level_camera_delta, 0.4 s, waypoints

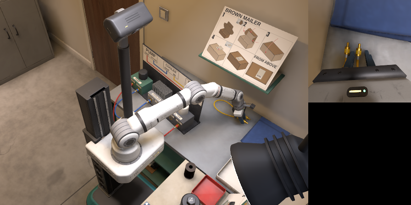R 605 1348 1064, 42 90 -10, -43 10 -90, 31. Base. Camera 1374, 2 75 67, 100 -2 0

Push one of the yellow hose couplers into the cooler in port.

R504511501 B500500500
